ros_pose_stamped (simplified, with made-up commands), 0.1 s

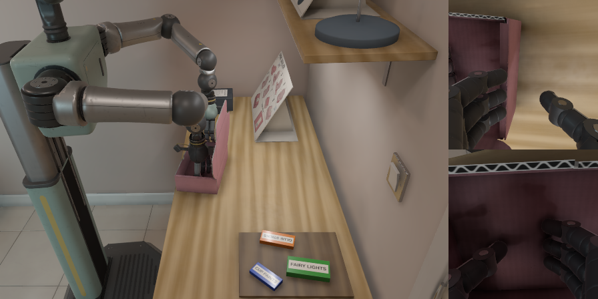R 429 19 19, 1 0 -100, 22 98 0, 37, tips 0 -26 143, 23 28 145, 0 28 145, -23 29 146. L 473 187 88, -3 -14 -99, 24 96 -14, 35, tips 0 27 145, 23 -26 146, 0 -26 146, -23 -25 146. Base. Camera 470 -1100 903, 4 82 -57, 100 -7 -4
right_pose: {position: {x: 0.4294, y: 0.0185, z: 0.0194}, orientation: {x: 0.108, y: 0.994, z: 0.002, w: 0.005}}
right_gripper: {position: 0.0371}
right_thumb: {thumb_x: 0.0000, thumb_y: -0.0264, thumb_z: 0.1435}
right_index: {index_x: 0.0230, index_y: 0.0278, index_z: 0.1453}
right_middle: {middle_x: 0.0000, middle_y: 0.0285, middle_z: 0.1455}
right_ring: {ring_x: -0.0230, ring_y: 0.0293, ring_z: 0.1457}
left_pose: {position: {x: 0.4726, y: 0.1866, z: 0.0877}, orientation: {x: -0.124, y: -0.990, z: 0.072, w: 0.007}}
left_gripper: {position: 0.0351}
left_thumb: {thumb_x: 0.0000, thumb_y: 0.0273, thumb_z: 0.1450}
left_index: {index_x: 0.0230, index_y: -0.0256, index_z: 0.1457}
left_middle: {middle_x: 0.0000, middle_y: -0.0255, middle_z: 0.1458}
left_ring: {ring_x: -0.0230, ring_y: -0.0254, ring_z: 0.1459}
base: {forward: 0.0000, left: 0.0000, turn_left: 0.000}

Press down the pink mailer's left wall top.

right_pose: {position: {x: 0.4282, y: 0.0140, z: 0.0090}, orientation: {x: 0.109, y: 0.994, z: -0.009, w: 0.004}}
right_gripper: {position: 0.0438}
right_thumb: {thumb_x: 0.0000, thumb_y: -0.0305, thumb_z: 0.1447}
right_index: {index_x: 0.0230, index_y: 0.0303, index_z: 0.1469}
right_middle: {middle_x: 0.0000, middle_y: 0.0303, middle_z: 0.1463}
right_ring: {ring_x: -0.0230, ring_y: 0.0301, ring_z: 0.1464}
left_pose: {position: {x: 0.4731, y: 0.1877, z: 0.0726}, orientation: {x: -0.122, y: -0.990, z: 0.068, w: 0.010}}
left_gripper: {position: 0.0357}
left_thumb: {thumb_x: 0.0000, thumb_y: 0.0272, thumb_z: 0.1451}
left_index: {index_x: 0.0230, index_y: -0.0265, index_z: 0.1464}
left_middle: {middle_x: 0.0000, middle_y: -0.0266, middle_z: 0.1464}
left_ring: {ring_x: -0.0230, ring_y: -0.0267, ring_z: 0.1464}
